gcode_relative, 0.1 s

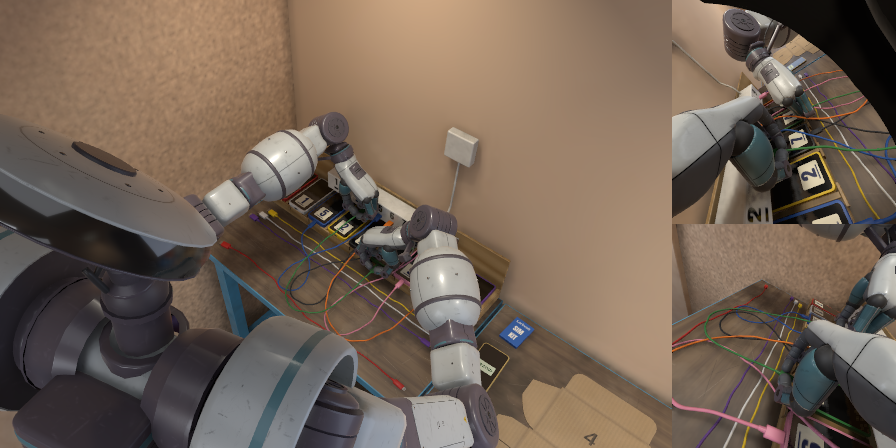R 674 -60 37, -12 7 -99, 30 95 3, 0, tips 26 44 134, 27 69 136, 9 56 78. L 782 30 98, -2 -2 -100, 25 97 -2, 0, tips 24 -47 133, 28 -66 135, 9 -54 89. Base. Camera -198 -361 1177, 62 29 -72, 41 -91 -1

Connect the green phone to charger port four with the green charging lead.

T1 G91 G1 X0.1 Y-0.6 Z1.2
T2 G91 G1 X0.8 Y0.3 Z1.1 A0.0 B0.0 C0.0 S0.4
